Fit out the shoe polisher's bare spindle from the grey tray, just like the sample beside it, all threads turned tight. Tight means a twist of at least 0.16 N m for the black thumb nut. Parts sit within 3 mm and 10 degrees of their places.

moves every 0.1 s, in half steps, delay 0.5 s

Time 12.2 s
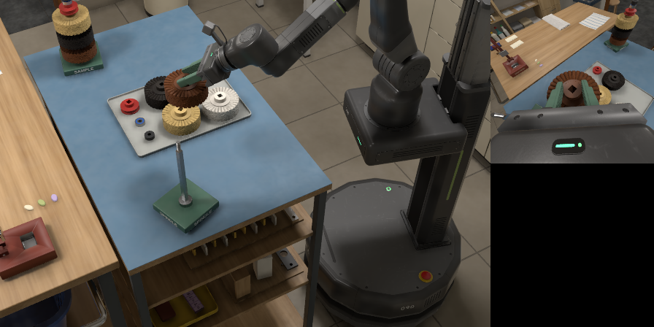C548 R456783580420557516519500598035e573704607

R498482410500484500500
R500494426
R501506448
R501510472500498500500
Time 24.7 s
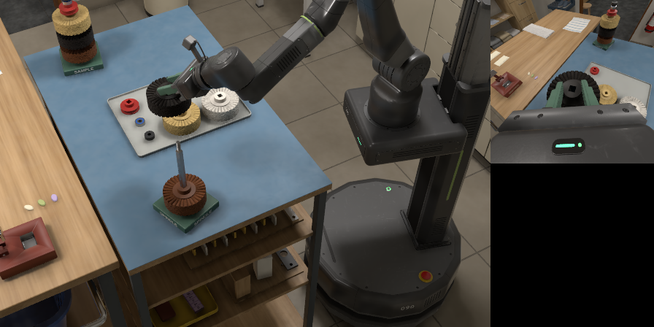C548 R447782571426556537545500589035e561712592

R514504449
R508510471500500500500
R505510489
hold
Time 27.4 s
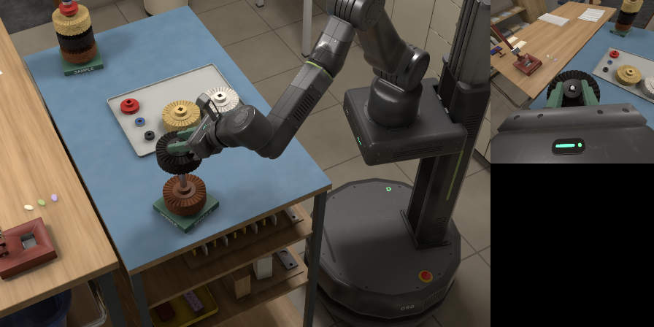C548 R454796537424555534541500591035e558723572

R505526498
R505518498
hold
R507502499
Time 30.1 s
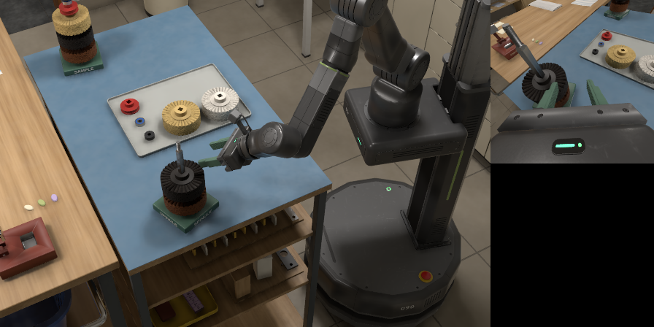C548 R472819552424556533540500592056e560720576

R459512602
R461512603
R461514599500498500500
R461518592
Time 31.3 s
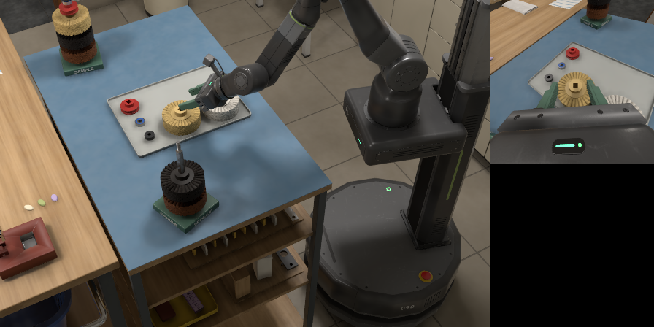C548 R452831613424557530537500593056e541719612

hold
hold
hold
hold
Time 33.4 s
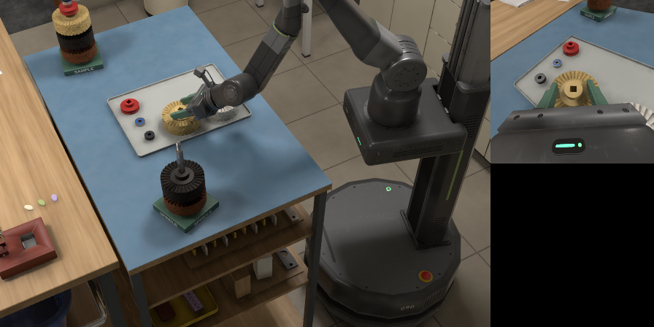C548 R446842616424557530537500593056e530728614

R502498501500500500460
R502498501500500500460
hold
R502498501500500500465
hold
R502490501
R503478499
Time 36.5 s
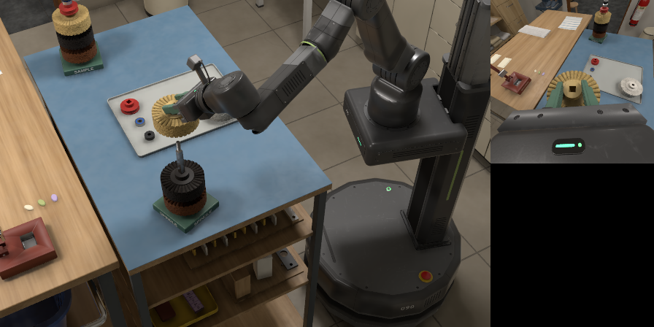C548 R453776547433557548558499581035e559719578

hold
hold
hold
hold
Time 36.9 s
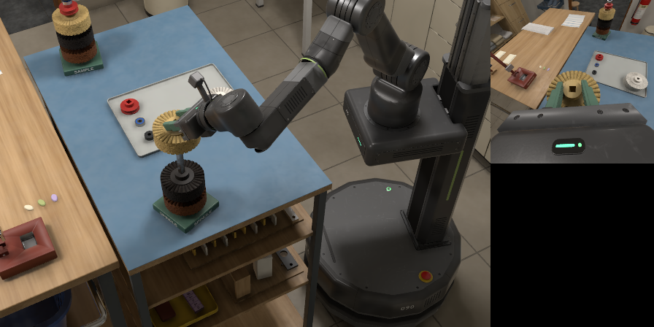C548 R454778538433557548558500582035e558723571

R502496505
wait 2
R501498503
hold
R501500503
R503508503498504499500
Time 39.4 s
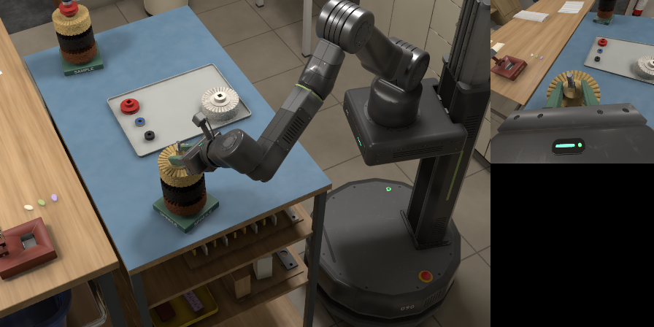C548 R454807538434557549559500580035e552731565

R501502503500500500511
hold
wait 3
R503496503
R510494498
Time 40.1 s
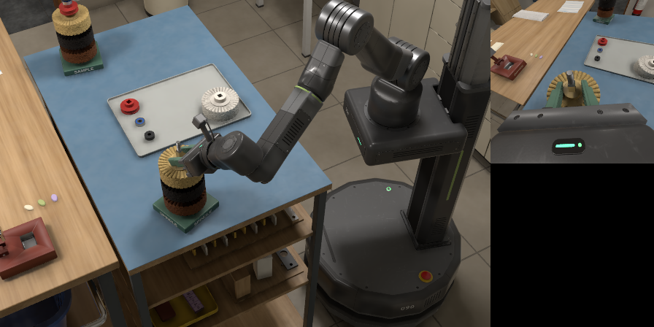C548 R454807538434557549560500580035e552732564

R519490491
R533484480
R547476468
R559472471
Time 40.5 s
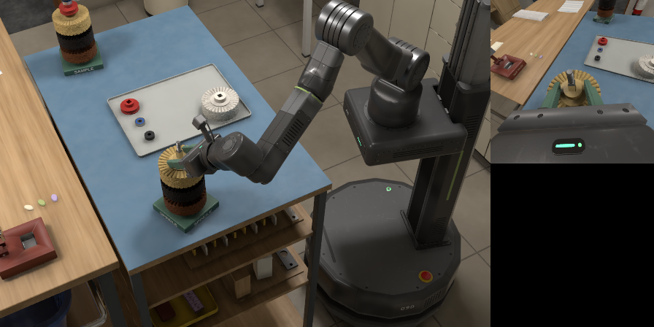C548 R454808538434557549560500580046e552732564

R562470488
R550472526
R528478571
R504488600500500500500
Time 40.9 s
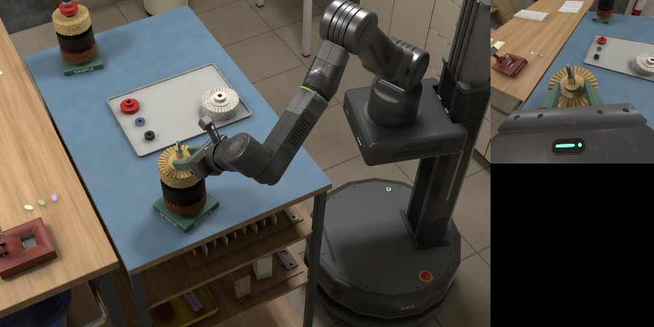C548 R459806534434557549559500580046e554731563

R489498609
R475512605500498500500
R463522599
R452532593501498503500
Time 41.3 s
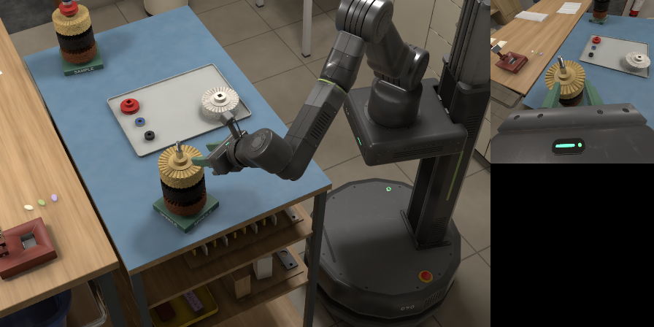C548 R470800535434557549559500581046e562725565

R444538587
R439542583
R437544579
R437544577500498500500
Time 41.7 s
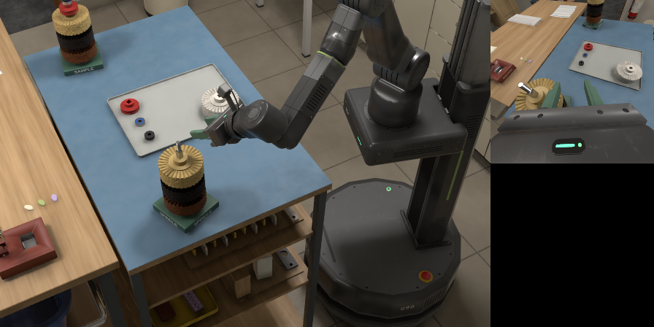C548 R467801557433557548558500581046e563717578

R439544578
R439542578501498503500
R439544578
R439544578
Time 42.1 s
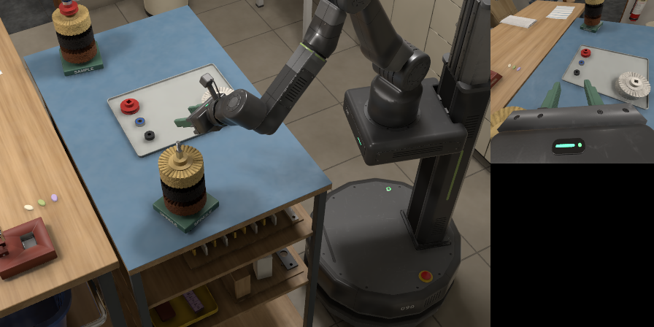C548 R454810575433556548558500581046e554719584

R438544580500498500500
R439544578
R439544578499498502500
R438542575501498503500
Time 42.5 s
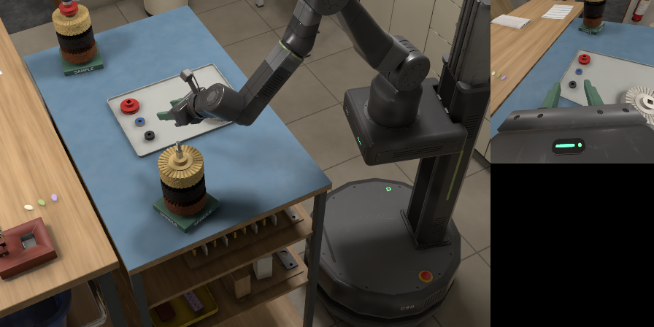C548 R440820592432556548557500582046e542724591

R441542574
R447538566
R458530556499498502500
R469522541
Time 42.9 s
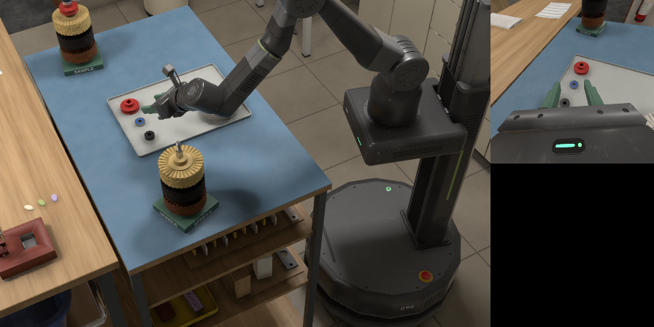C548 R428829607432556547557500582046e529731599

R482512527
R490506513
hold
hold
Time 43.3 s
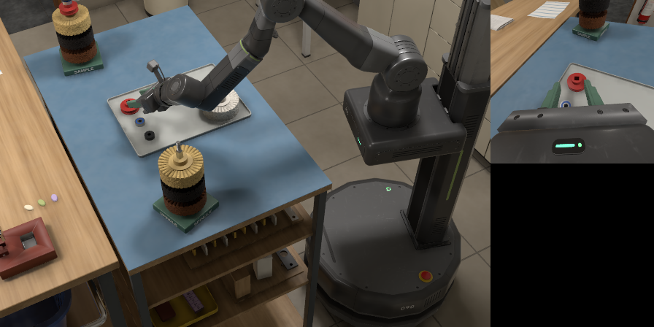C548 R414839624431555547556500583046e518741608

hold
hold
hold
hold
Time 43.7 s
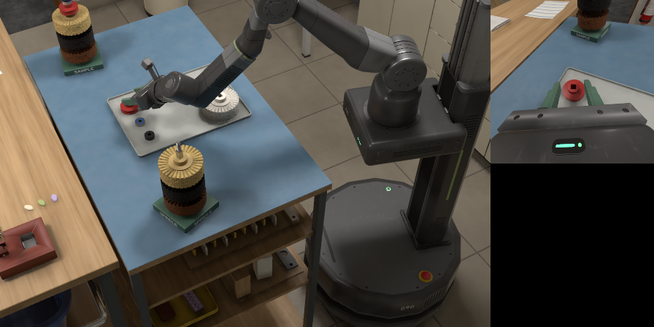C548 R410842629430555546555500583046e515745612

hold
R503498497
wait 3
R497506503
R492516508
R489524510
R486524511
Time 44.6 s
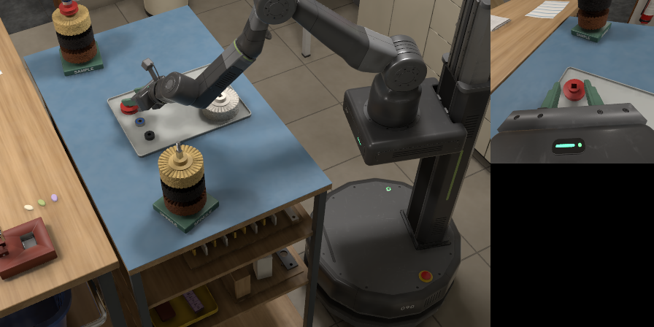C548 R410842629430555546555500583046e515745612

R489520510
R492514508
hold
hold
R502498501
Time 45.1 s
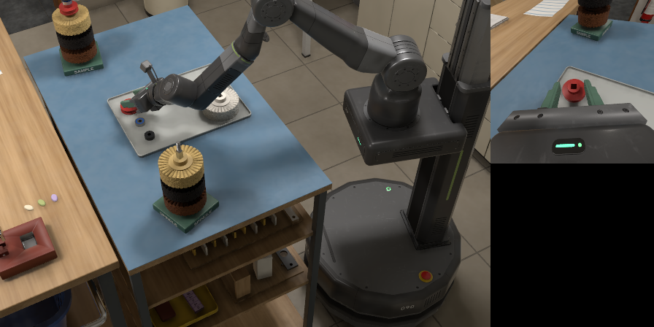C548 R409845630430555546555500583046e513748613

hold
hold
hold
R503498499500500500460
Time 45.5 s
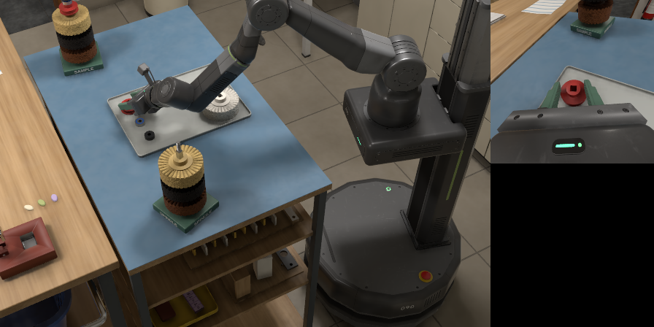C548 R406848632430555546555500583046e510752614

R503498499500500500460
R503498499500500500460
R502498501500500500464
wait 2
R503490499
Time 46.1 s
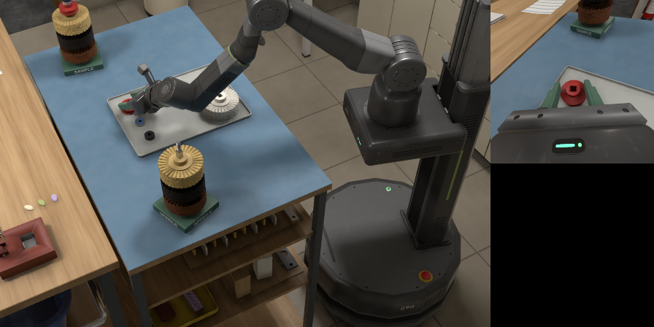C548 R406848632430555546555500583046e510752614

R503476499
R507456490
R516436474
R527426453
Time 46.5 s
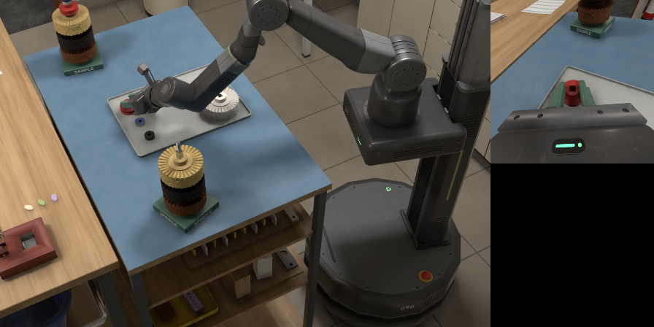C548 R406848632430555546555500583027e510752614

R537430431
R543436418
R544438415
R544436415
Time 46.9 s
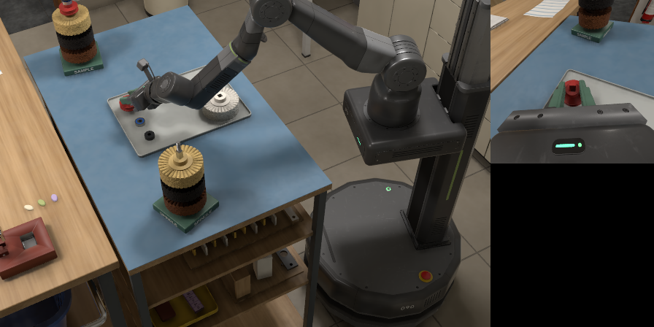C548 R407842630430555546555500583027e512748613

R546436415
R545438417
R545438417
R544438416
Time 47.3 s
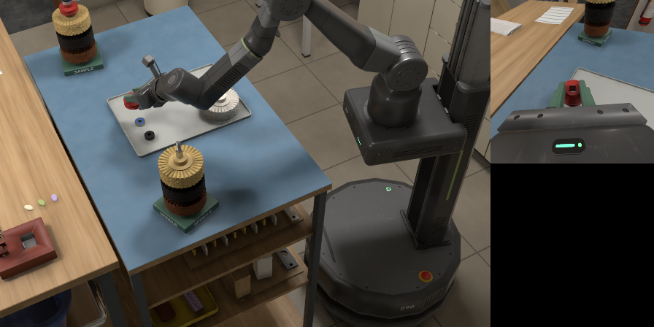C548 R415828615430555546555500583027e522738605

R544436416
R544436416
R545438417
R545436417
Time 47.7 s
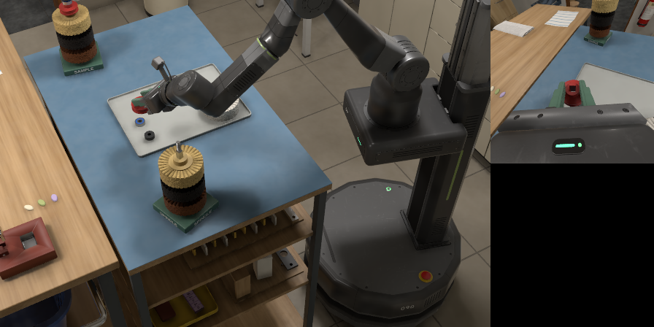C548 R424815597430555546555500583027e533729596

R545438417
R545436419
R545438419
R542446420
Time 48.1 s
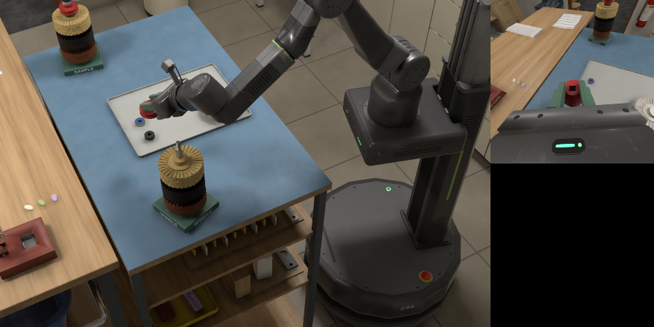C548 R432803581430555546555500583027e543724588

R541460422
R539480427
R537498436
R527510453
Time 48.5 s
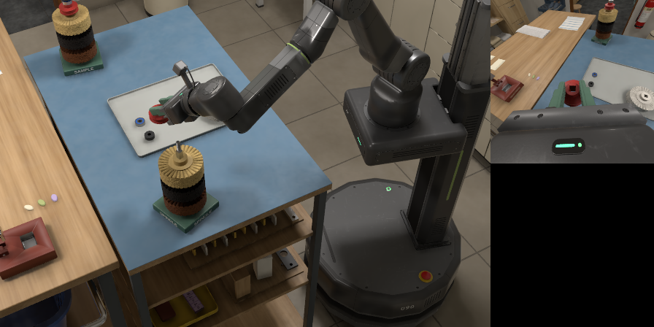C548 R443788560430555546555500583027e552721582

R517512472
R509508489
R505502498
hold
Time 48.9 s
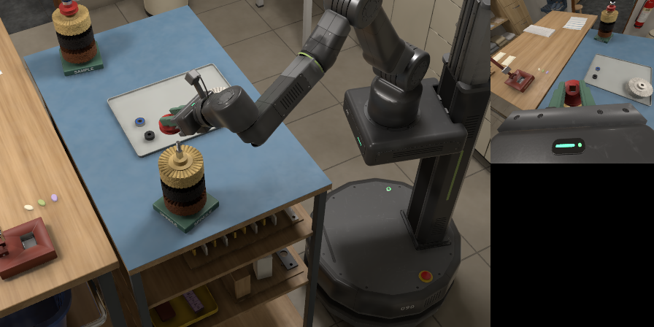C548 R450781545430555546555500583027e557722575

R501498503
hold
R501498503
hold
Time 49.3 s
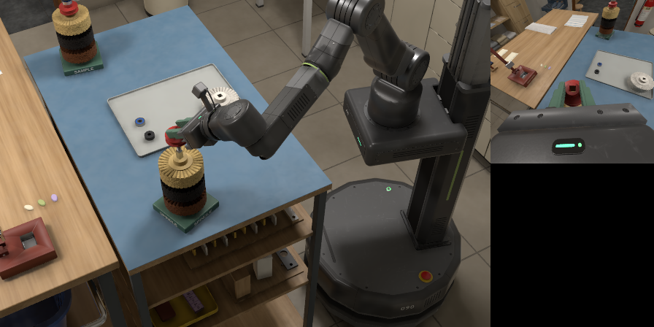C548 R454784537430555546555500583027e558724570

R500498504
hold
R502498505
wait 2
R504500502
R504504500502502501500
R504512500
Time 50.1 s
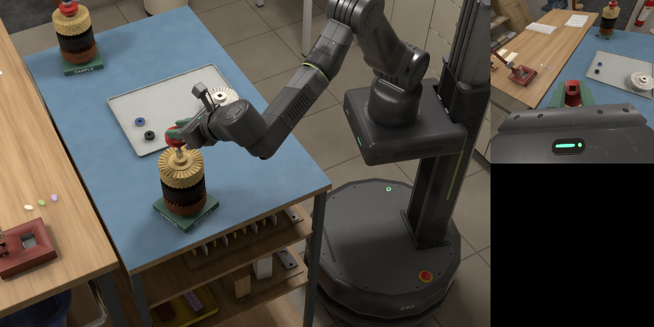C548 R454784537430555546555500583027e558724570

R504520502
R503528503
R501534503
R501536503
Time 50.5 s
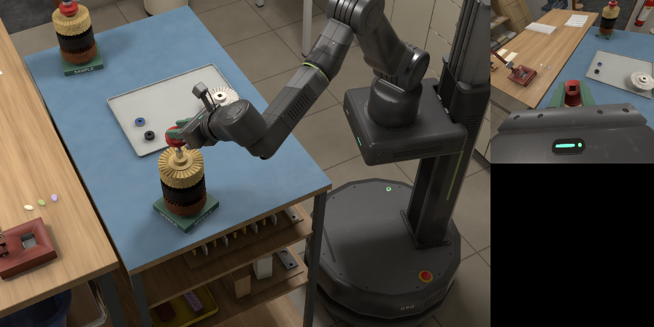C548 R455784537430555546555500583027e558724570

R501534503
R503530503
R503524503
R503518503
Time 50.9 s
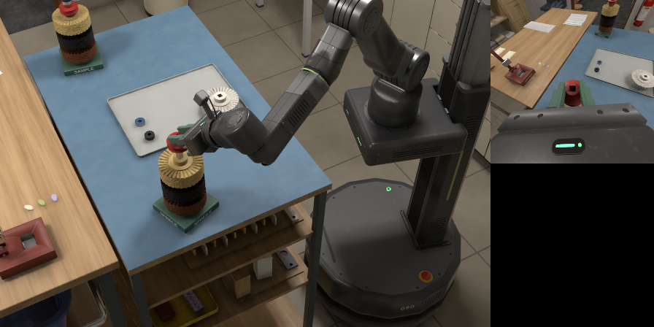C548 R455789537430554547556500583027e557725569

R501514503
hold
R502500501
hold
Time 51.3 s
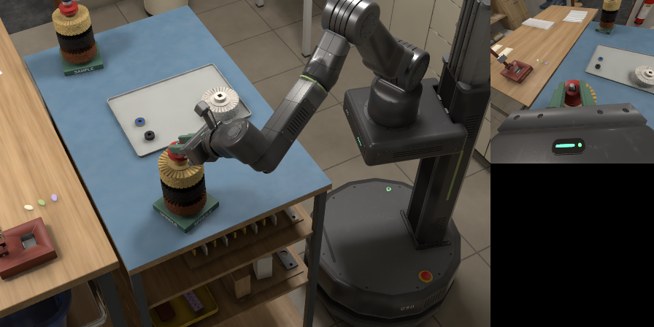C548 R455797537430554547556500583027e555728567

hold
hold
R503500503498500499519
hold
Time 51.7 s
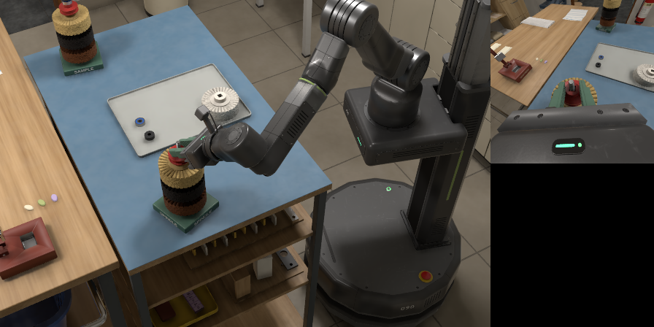C548 R455800537430554547556500583027e554728566

R503500503500500500500
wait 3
R504492500
R511482494
R523466488
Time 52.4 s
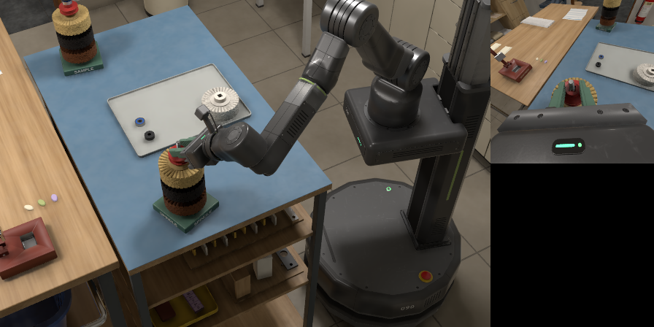C548 R455800537431554547556500583027e554729566

R531450483
R537442490
R538446508
R533464539
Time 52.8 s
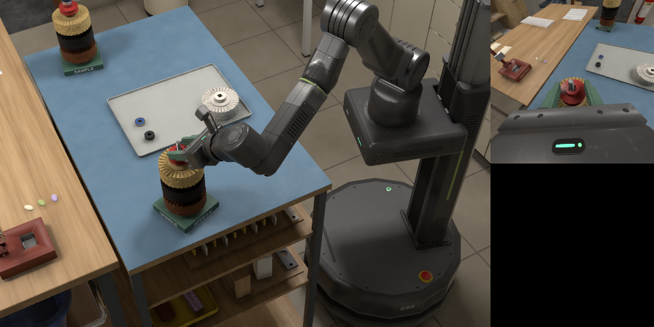C548 R455800537431554547556500583046e555728566

R522488578500498500500
R509510603
R497524606
R482538595
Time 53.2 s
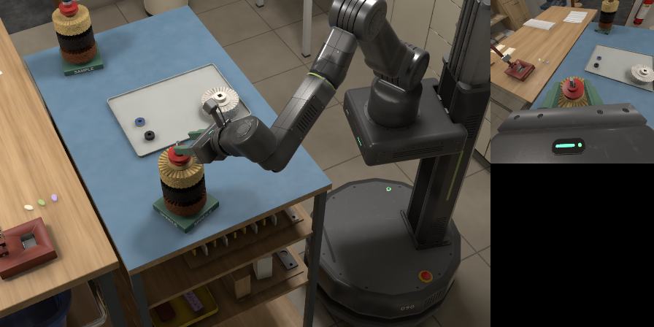C548 R461791534431554547556500583046e560725568

R467552584498498499500
R455560576
R449564571501498498500
R449566567
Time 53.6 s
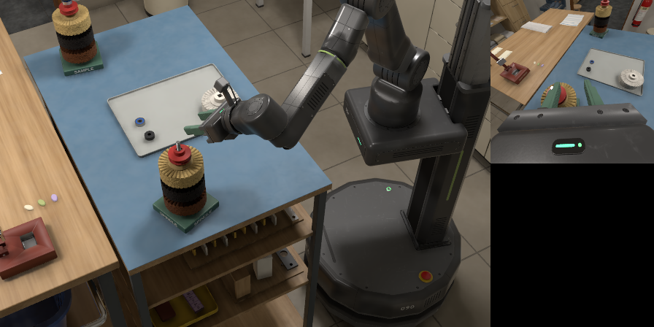C548 R465787548430554546555500583046e565716578

R449566567500498500500
R449564567
R447564566498498499500
R448564564
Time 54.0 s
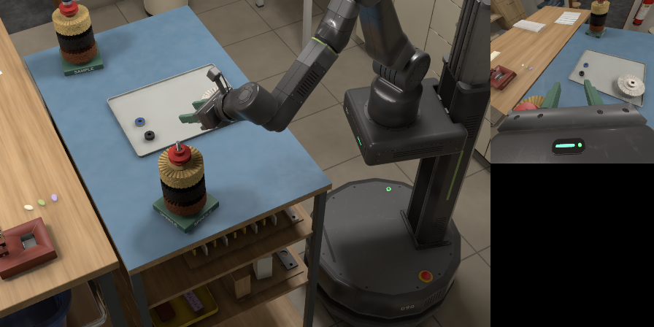C548 R459798566430555545554500584046e560715585

R447564566499498502500
R449564567499498502500
R449564567500498500500
R449562565500498500500
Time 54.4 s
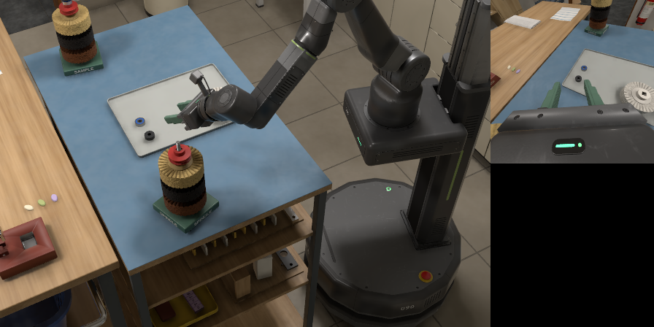C548 R447812581430555545553499585046e548721588

R451562561
R456556555500498500500
R465546546
R474532534498498499500
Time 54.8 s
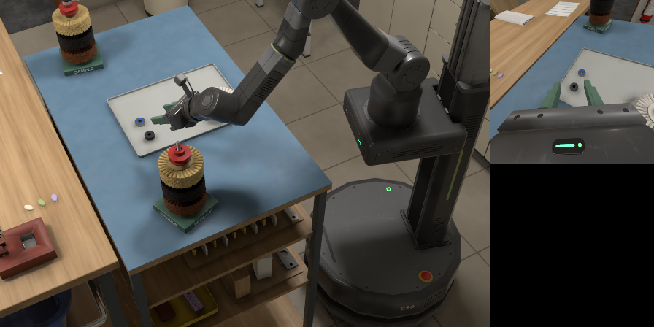C548 R435827595429555544552500585046e534729593

R484518521
R493508512
R498502504
hold
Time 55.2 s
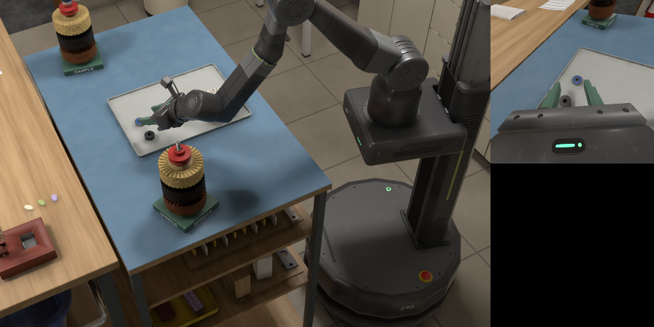C548 R426839606429556543552500586046e522739601

hold
hold
hold
hold
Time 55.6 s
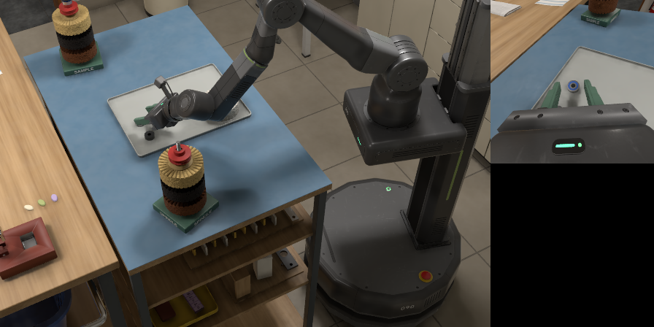C548 R420846613429556542551500586046e518743604

hold
R501498498
hold
R503498499
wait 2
R497508503
R492516508
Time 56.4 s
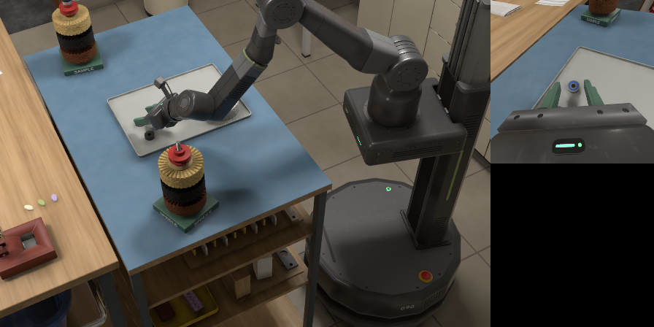C548 R420846613429556542551500586046e518743604

R486524511
R486524511
R489522510
R492514508
hold
R500502500
